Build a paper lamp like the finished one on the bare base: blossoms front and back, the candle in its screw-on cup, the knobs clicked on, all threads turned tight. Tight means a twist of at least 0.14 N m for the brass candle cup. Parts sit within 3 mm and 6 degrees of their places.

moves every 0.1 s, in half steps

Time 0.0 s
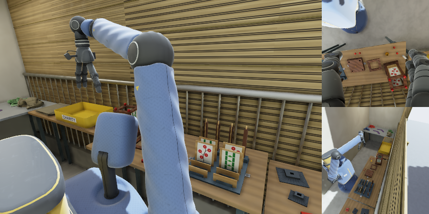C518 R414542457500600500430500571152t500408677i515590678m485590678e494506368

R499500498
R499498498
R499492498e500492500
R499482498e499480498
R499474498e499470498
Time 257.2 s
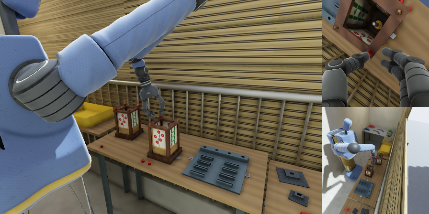C518 R491595499527596501404527500026t500475677i515524678m485524678e530456430

hold
hold
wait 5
R496510498499500513500
R496486498497500517500
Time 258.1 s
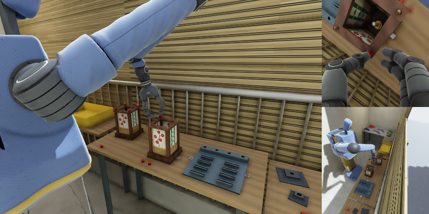C518 R490594499526597501403526500024t500477677i515524678m485524678e531456429

R500474497498500526500
R499470498500500532500t500501500
R483480500501500533500t500496500e548522439
R459498504500500527500t500494500
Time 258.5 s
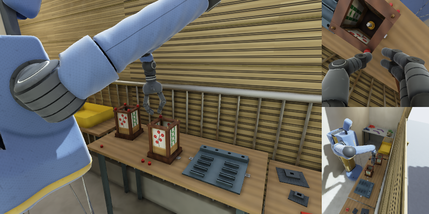C518 R489589499507600500400507500021t500480677i515524678m485524678e540459417

R430524508499500516500
R408544508
R398552508501500502500
R400552507e468530576
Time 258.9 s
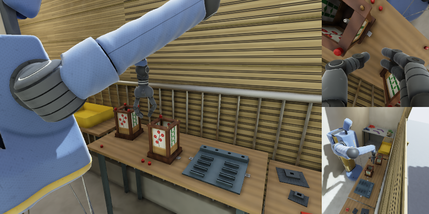C518 R471597501500600500400500500026t500475677i515524678m485524678e538465427

R401550506e462528578
R401550509e460534582
R401550509e455538583
R401552506e452540581
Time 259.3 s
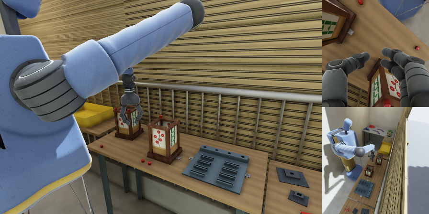C518 R450608502500600500400500500026t500475677i515524678m485524678e528472445

R401552506e447542581
R403550507e443542579
R401550509
R401550509
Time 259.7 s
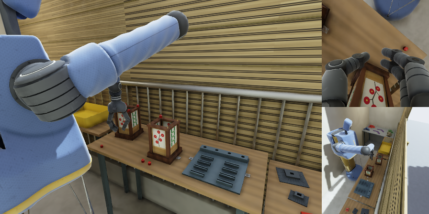C518 R429619504500600500400500500026t500475677i515524678m485524678e515480463

R401550509
R403550507e423544568
R406550505
R414546507
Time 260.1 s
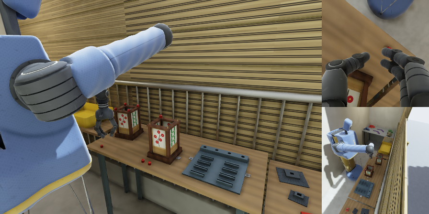C518 R408630505500600500400500500026t500475677i515524678m485524678e498490478

R436542503
R462534502
R486520500
hold
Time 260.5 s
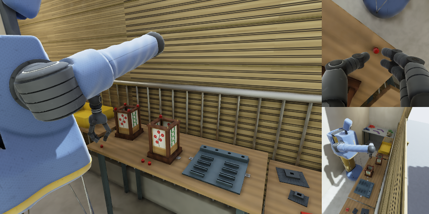C518 R399637506500600500400500500026t500475677i515524678m485524678e491497484

hold
R499500498
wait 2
R500500497
hold
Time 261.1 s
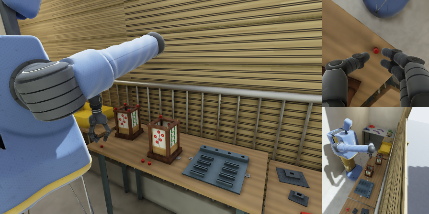C518 R399637506500600500400500500026t500475677i515524678m485524678e491497484

hold
hold
R499514498
R500530500
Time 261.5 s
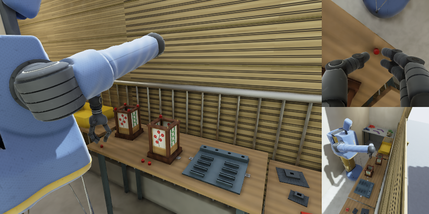C518 R399639506500600500400500500026t500475677i515524678m485524678e491498484

R500536500
R499534498e489520508
R498530497
R499524498
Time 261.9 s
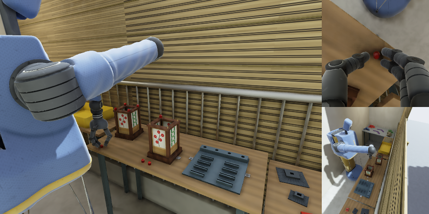C518 R399646506500600500400500500026t500475677i515524678m485524678e490503486

hold
R500504500
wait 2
Rt500505500i500496500m500495500
Rt500506500i500495500m500494500
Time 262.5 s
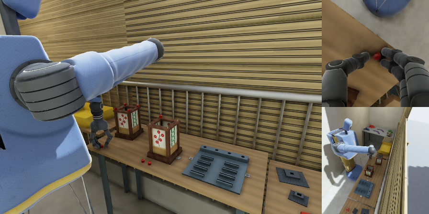C518 R399647506500600500400500500025t500476677i515523678m485523678e490504486

hold
Rt500506500i500495500m500494500
Rt500506500i500495500m500494500
Rt500506500i500495500m500494500
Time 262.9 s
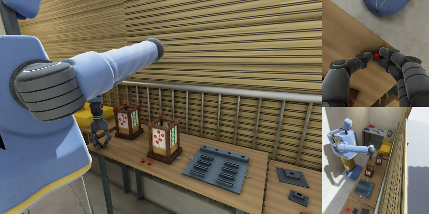C518 R399647506500600500400500500011t500483677i515517678m485516678e490504486

Rt500506500i500495500m500494500
Rt500500499i500495500m500499499
Rt500504498i500498499m500497498
Rt500506497i500497498m500495497
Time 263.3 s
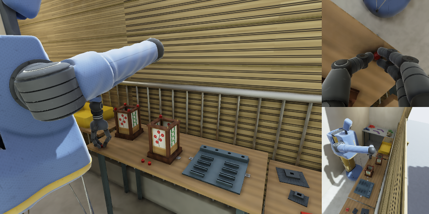C518 R399647506500600500400500500007t500484677i515514679m485514678e490504486

R499496498m500495498
R499478498
R503456498
R523442491
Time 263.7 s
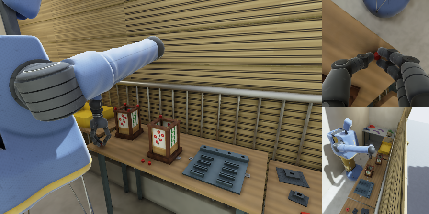C518 R400642506500600501400500500006t500486677i515514678m485513678e491501485

R548436481499500498500
R566438473e560440450
R579442469
R582442467
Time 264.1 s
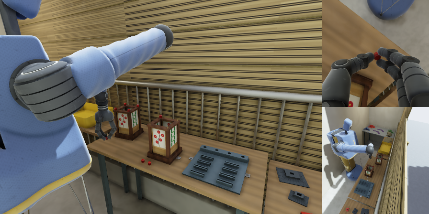C518 R413629501500600501400500500006t500486677i515514678m485513678e504489475

R582444467
R583444469499500498500e568448426
R583444469e564448421
R583442469e562448415
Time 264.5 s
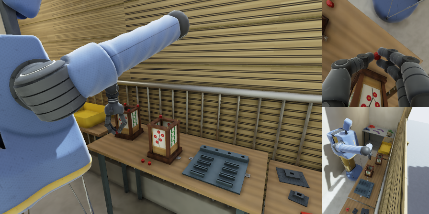C518 R432616494500600501400500500006t500486677i515514678m485513678e520478458

R582444467499500498500e560452411
R585444467e556454406
R583446469e553458404
R583444469e547460401
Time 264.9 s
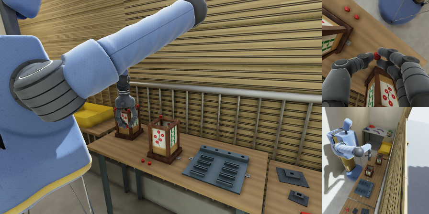C518 R450604487501600501400501500006t500486677i515514678m485513678e533468437

R581444470e544462398
R582448467499500498500
R585452467
R587462468
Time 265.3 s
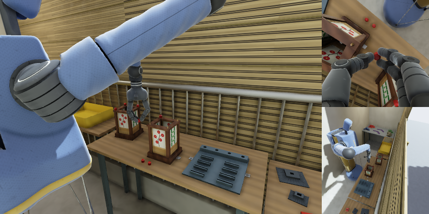C518 R469593480501600501400501500006t500486677i515514678m485513678e543461413

R581476470e528490414
R557498477
R529514489
R510518498
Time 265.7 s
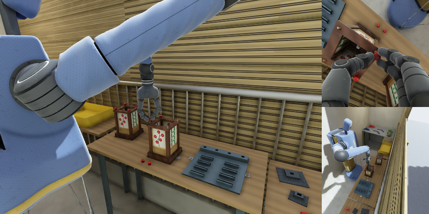C518 R483591475501600500400501500006t500486677i515514678m485513678e548462400

R502508499
hold
hold
hold
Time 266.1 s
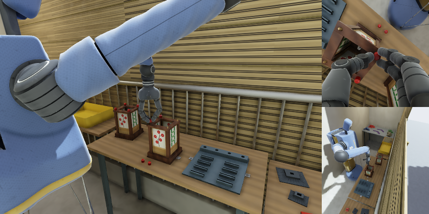C518 R483592475501600500400501500006t500486677i515514678m485513678e548462400

hold
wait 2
R494498502
hold
hold
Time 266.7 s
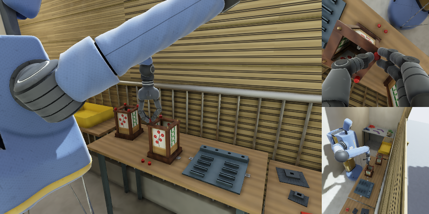C518 R483592475501600500400501500006t500486677i515514678m485513678e548462401

hold
R497504500
R498506501
R497508502
R496508501
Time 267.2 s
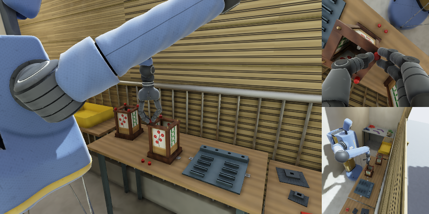C518 R483593475501600500400501500006t500486677i515514678m485513678e548463401

R497508500
R497506500
R497506500
R497506500
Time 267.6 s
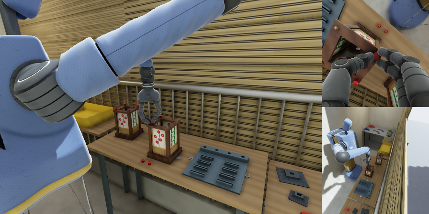C518 R483595475501600500400501500006t500486677i515514678m485513678e549464402

hold
Ri500496499m500497499
hold
hold
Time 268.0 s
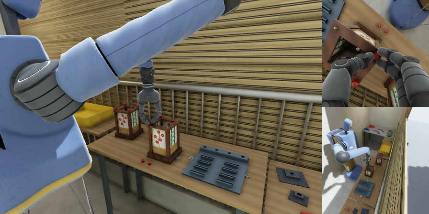C518 R483595475501600500400501500006t500486677i515514678m485514678e549464402

Rt500503499i500498499m500498499
Rt500499500i500500499m500499500
Rt500498500i500502500m500501500
Rt500497500i500503500m500503500
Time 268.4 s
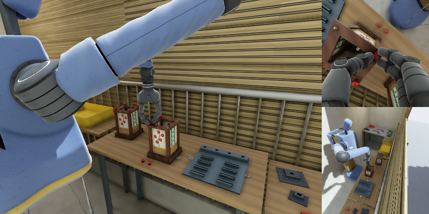C518 R483595475501600500400501500008t500484677i515515678m485514678e549464402

Rt500497500i500504500m500504500
Rt500492500i500509500m500509500
Rt500492500i500507500
hold
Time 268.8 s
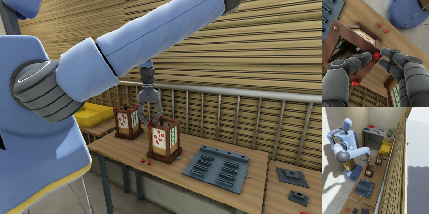C518 R483595475501600500400501500022t500478677i515522678m485521678e549464402

hold
hold
R493490500500500497500
R488474501500500493500
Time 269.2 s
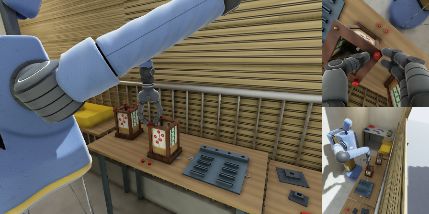C518 R483595475502600500400502500026t500475677i515524678m485524678e548464402

R478472501500500486500
R466488500500500476500e439450577
R461506500500500473500
R468514500499500478500
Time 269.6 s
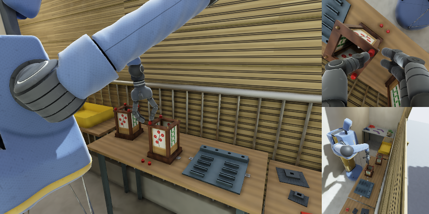C518 R477592475517599501401517500026t500475677i515524678m485524678e537455416

R482518498500500486500
R492524499
R494526499
R497534500t500501500
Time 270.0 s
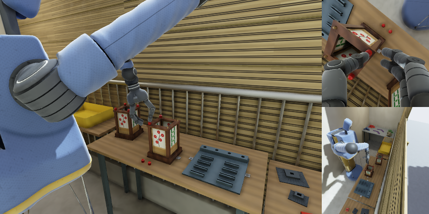C518 R476594475524597501403524500028t500473676i515524678m485524678e532454425

R497536500
Rt500503501
R499532498
Rt500505502
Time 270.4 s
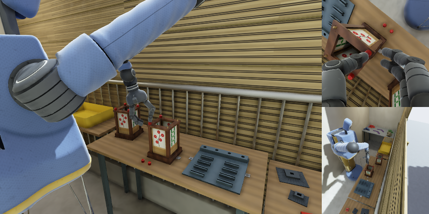C518 R475595475527596501404527500029t500472675i515524678m485524678e530454428

hold
Rt500505503
R497522500t500505503
R497500500498500514500t500506503
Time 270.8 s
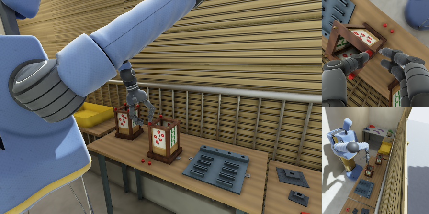C518 R476595475528596501404528500028t500473677i515524678m485524678e530454428

R499484498499500520500e544506435
R502472499500500527500
R500470493500500532500t500502500
R495480482500500532500t500498499
